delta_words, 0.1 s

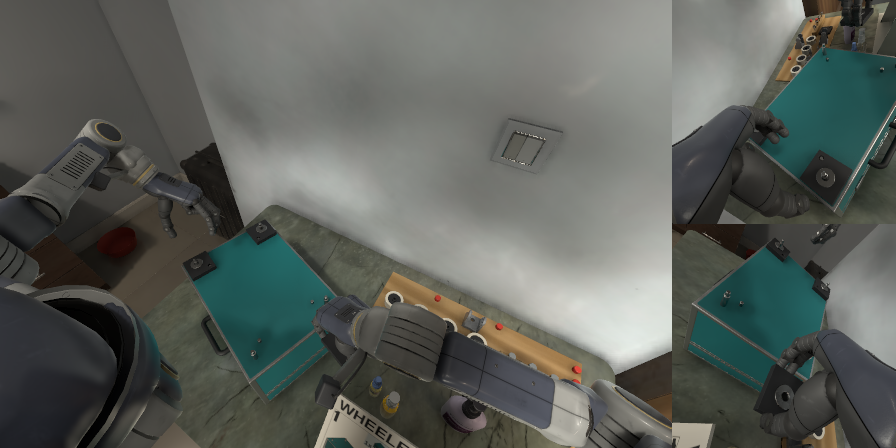R 1 544 205, 0 100 -1, -64 1 77, 53, tips 16 9 125, 24 77 125, 7 77 126, -10 43 56, -22 41 51. L -327 508 446, 4 97 -26, -99 0 -17, 72, tips 15 -3 125, 24 -90 125, 7 -90 125, -10 -40 66, -22 -39 59. Base. Camera 781, 0 74 68, 100 0 0

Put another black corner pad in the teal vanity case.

R left 61 up 4 near 5 tipaway 0 close 15t501524497i499488498m499487497r500500500l500500500 L right 0 open 1t500500500i500500500m500500500r500500500l500500500 B500500500
